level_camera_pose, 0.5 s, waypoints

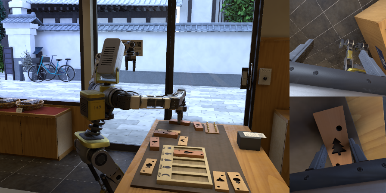R 270 527 1821, 0 100 0, 37 0 93, 51. L -121 183 2176, 0 100 0, 55 0 -83, 110. Base. Camera 1403, 0 19 98, 100 -2 0
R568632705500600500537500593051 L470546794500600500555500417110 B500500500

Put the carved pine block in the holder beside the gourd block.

R568624704500600500537500593041
